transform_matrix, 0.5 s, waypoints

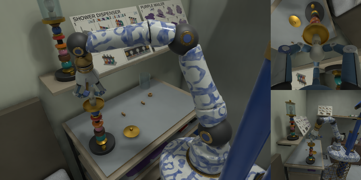R 495 239 338, 30 -15 -94, 85 48 20, 35, tips 0 -22 132, 23 15 133, -22 15 132. Base. Camera -98 485 734, 65 -54 -54, -66 -75 -5
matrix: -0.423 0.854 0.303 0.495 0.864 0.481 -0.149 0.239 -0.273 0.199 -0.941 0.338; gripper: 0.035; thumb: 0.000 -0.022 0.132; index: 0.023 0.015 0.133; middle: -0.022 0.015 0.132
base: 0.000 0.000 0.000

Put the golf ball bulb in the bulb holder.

matrix: -0.423 0.854 0.302 0.496 0.864 0.481 -0.149 0.238 -0.272 0.198 -0.942 0.340; gripper: 0.042; thumb: 0.000 -0.027 0.133; index: 0.027 0.016 0.134; middle: -0.025 0.016 0.133
